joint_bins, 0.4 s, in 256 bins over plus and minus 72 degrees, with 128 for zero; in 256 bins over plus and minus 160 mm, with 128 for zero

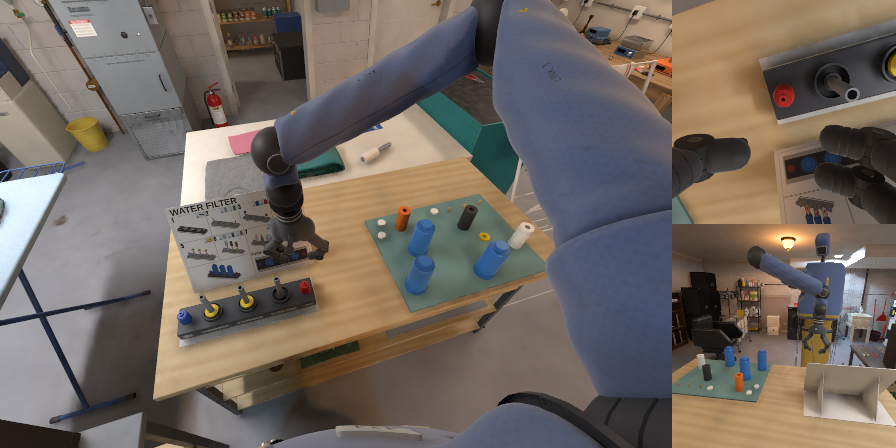R joints 101 16 -117 116 -66 -2 110, 615 13 215, 4 -3 -100, 21 98 -2, 48, tips 0 -36 159, 15 35 160, -15 34 160. Torso joints 904. Head -9 48. Camera 136 -17 878, 66 -11 -74, -16 -99 0

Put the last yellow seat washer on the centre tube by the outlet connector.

130 147 122 132 131 126 109 81 128 128 128 128 128 128 128 128 128 128 128 128
